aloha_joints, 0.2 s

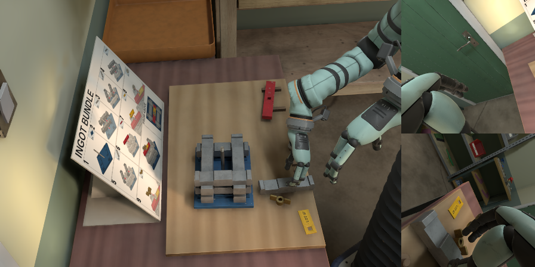R joints -6 25 -4 114 69 -76 -38, 377 -248 66, 30 -9 -95, 47 88 6, 38, tips 12 13 105, 18 65 106, 3 64 106. L joints 120 35 -94 99 105 -85 118, 468 -35 403, 0 0 -100, -100 0 0, 81, tips 13 10 103, 18 -89 104, 3 -90 105. Torso joints 351. Base. Camera 885 228 962, -33 -59 -74, -84 54 -5
[2.088, 0.605, -1.638, 1.728, 1.840, -1.482, 2.051, 1.00, 0.013, 0.010, 0.103, 0.018, -0.089, 0.104, 0.003, -0.090, 0.105, -0.104, 0.437, -0.064, 1.983, 1.198, -1.323, -0.659, 0.48, 0.012, 0.013, 0.105, 0.018, 0.065, 0.106, 0.003, 0.064, 0.106, 0.351, 0.000, 0.000, 0.000]

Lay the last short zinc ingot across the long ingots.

[2.087, 0.606, -1.639, 1.730, 1.838, -1.482, 2.053, 1.00, 0.013, 0.010, 0.103, 0.018, -0.089, 0.104, 0.003, -0.090, 0.105, -0.104, 0.424, -0.060, 1.973, 1.194, -1.323, -0.674, 0.48, 0.012, 0.013, 0.105, 0.018, 0.065, 0.106, 0.003, 0.064, 0.106, 0.352, 0.000, 0.000, 0.000]
